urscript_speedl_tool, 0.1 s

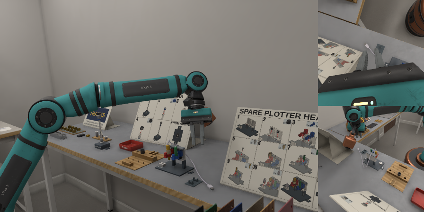R 119 327 997, -5 91 -42, -97 5 22, 20. Camera 491, -1 18 98, 100 8 0

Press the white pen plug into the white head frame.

speedl(in_tool([-0.018, -0.058, 0.172, 0.13, 0.16, -0.42]), a=5)
rq_move(208)
